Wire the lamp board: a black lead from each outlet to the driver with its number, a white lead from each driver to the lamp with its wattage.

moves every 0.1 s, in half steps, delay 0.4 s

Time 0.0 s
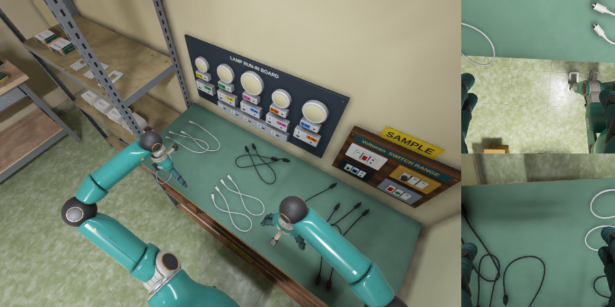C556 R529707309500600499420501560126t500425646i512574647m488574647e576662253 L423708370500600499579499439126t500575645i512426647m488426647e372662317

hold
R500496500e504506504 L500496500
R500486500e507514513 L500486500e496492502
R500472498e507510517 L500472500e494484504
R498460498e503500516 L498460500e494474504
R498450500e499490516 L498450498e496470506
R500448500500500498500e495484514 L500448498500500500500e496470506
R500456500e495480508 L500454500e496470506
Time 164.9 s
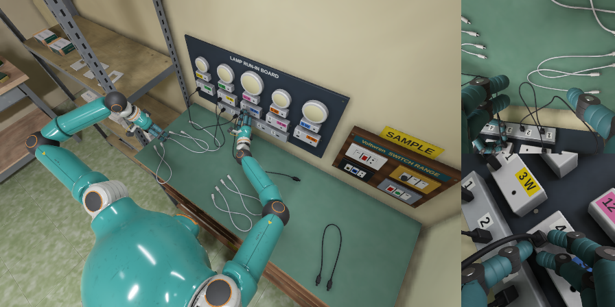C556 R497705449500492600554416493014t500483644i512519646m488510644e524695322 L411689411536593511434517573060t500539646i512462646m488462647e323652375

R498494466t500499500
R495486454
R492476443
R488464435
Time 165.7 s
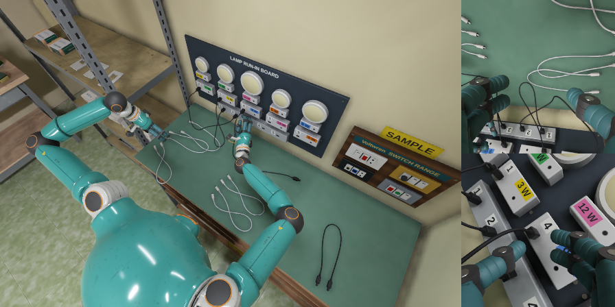C556 R496700433501493600554416494025t500478646i512521646m488520646e537690314 L411689411536593511434517573060t500539646i512462646m488462647e323652375

R488456471e513462493
R493478485
R498492496
hold
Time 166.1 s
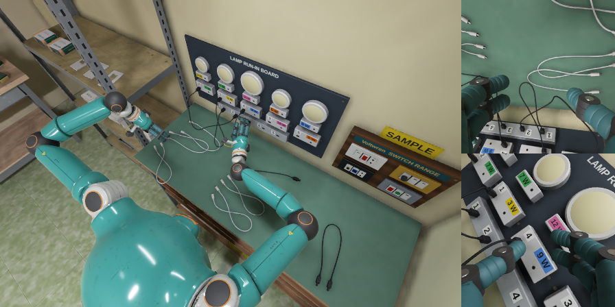C556 R492687421500493600554416494026t500478646i512521646m488521646e543682309 L411689411536593511434517573060t500539646i512462646m488462647e323652375

hold
hold
hold
R497498480504498498500t500491500i500509500m500508500 L522512494500508496500t500492500i500508500m500509500
R499498456508496497500t500483500i500517500m500517500 L547524487500514494500t500488500i500512500m500512500
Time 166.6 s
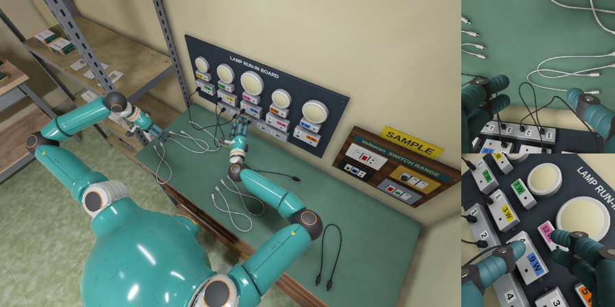C556 R491684419500493600554416494026t500478646i512521646m488521646e544679309 L411689411536593511434517573060t500539646i512462646m488462647e323652375

R516496437517492491500t500476500i500524500m500524500 L567534483501518492500t500488500i500512500m500512500
R537494426525490488500t500481500i500520500m500520500 L582538477501520490500t500489500i500511500m500511500
R554494419527488488500i500512500 L588540474501520490500t500493498i500504499m500505499
R562494420527488488500 L590540474501520490500t500497500i500502500m500503500
R566494420525488488500e535514394 L592540474501520490500t500495499i500503499m500504499
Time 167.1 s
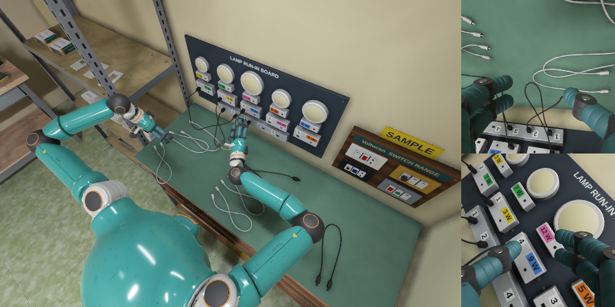C556 R491684413498488599552415491048t500467646i512532647m488532647e549681302 L418693409539592508439519577044t500531646i512470647m488470647e326649378

R568494420523490490500 L592540474501518490500t500489497i500509498m500509498
R569494423521490489500 L592538474501518488500t500499500i500501500m500501500e579474545
R567498422519492489500 L592536472499518488500t500503501i500500501
R566498420519492491500 L592534474501518490500
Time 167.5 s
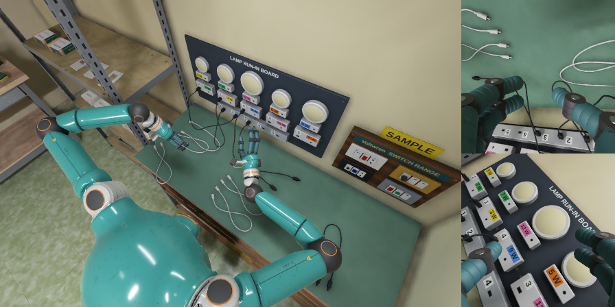C556 R503682395488469594545414478079t500452646i512547647m488547647e558687279 L437702403547589502454523586029t500523645i512476646m488477647e339642389

R564498420517492493500e507466424 L592536474501518490500t500503501i500499501
R562498420512494495500e503460430 L592534474499518488500
R562498418510494495500e499460432 L594534472499518488500
R560502416e494458433 L594534472499516488500
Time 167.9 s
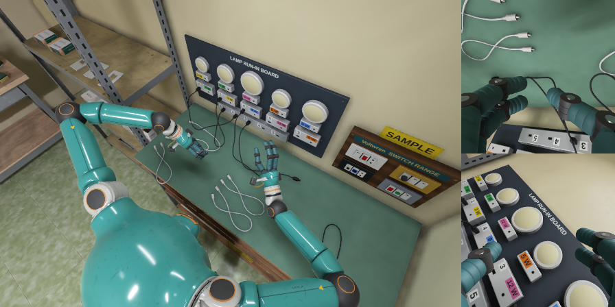C556 R519680377480457588540414468079t500452646i512547647m488548647e561684258 L458710397553585494468526591023t500520645i512479646m488480646e358638399

R558504414504498498500e490458435 L592534474499518486500e591526518
R554504413502500500500 L592532476499518486500
R552506411496502502500 L594532476499518486500
R548508409492504505500 L592536474499518486500
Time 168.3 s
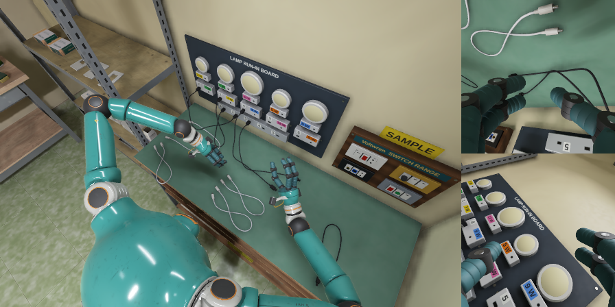C556 R532680359474451583538416462079t500452646i512547647m488548647e561675242 L479718391558580486483529594026t500522646i512479647m488479646e379641405

R544510407487506507500 L592536476499520486500
R538514406481508509500 L592536480497520484500
R533514404477510510500 L587540482497520484500e561602492
R524516409475512512500 L569540491497518486500e549594487
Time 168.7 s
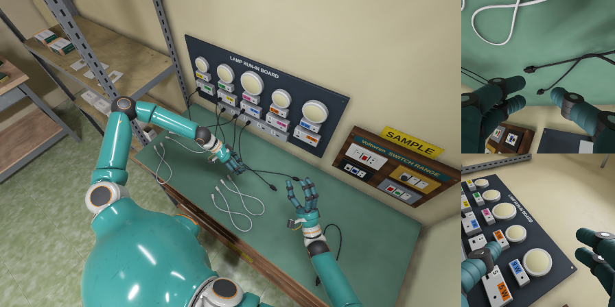C556 R545681339475452584539415463079t500452646i512547647m488548647e557664228 L500725384564573476500531595026t500522646i512479647m488479646e397652409

R516516417471512514500 L548536497497516488500e533582486
R509516428469512514500 L522526501
R502512440471512514500 L508504503500502496500
R499512458475512512500
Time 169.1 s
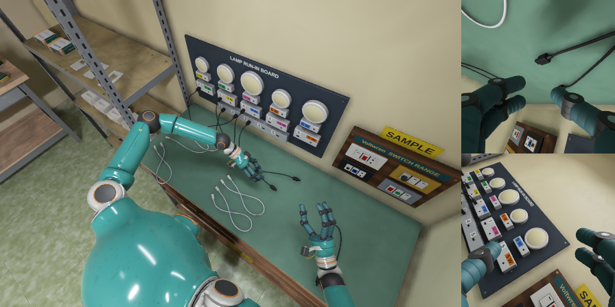C556 R553685318484464592543414474079t500452646i512547647m488548647e547647216 L520733379567565464518533593026t500522646i512479647m488479646e411674407

R498508474479510511500e463462487
R499504488488506505500
R500500496496502502500
R500502500
